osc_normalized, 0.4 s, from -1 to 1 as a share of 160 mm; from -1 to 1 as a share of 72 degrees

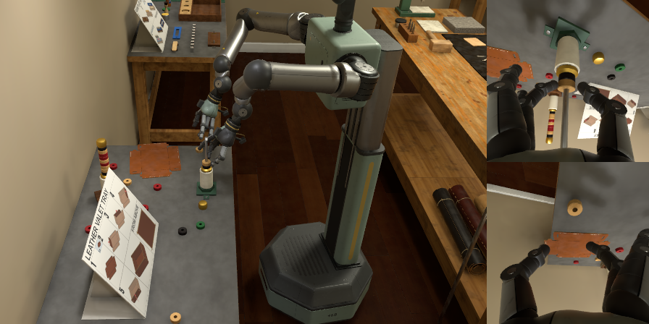R 556 -248 109, 48 7 -87, -15 99 0, 58, tips 0 -39 145, 23 102 130, 0 37 147, -23 103 129. L 542 47 151, 52 10 -85, -18 98 1, 31, tips 0 25 145, 23 -77 145, 0 -23 146, -23 -77 145. Base. Camera 799 1617 1291, -19 -79 -59, -98 21 4

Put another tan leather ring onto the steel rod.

[-0.081, 0.074, -0.310, 0.000, -0.019, 0.010, 0.21, 0.000, 0.029, 0.000, 0.000, 0.004, -0.010, 0.000, -0.027, -0.001, 0.000, 0.004, 0.006, -0.259, 0.298, 0.077, -0.004, 0.020, -0.013, 0.16, 0.000, 0.062, 0.000, 0.000, -0.101, -0.055, 0.000, -0.068, 0.000, 0.000, -0.122, -0.067, 0.000, 0.000, 0.000]
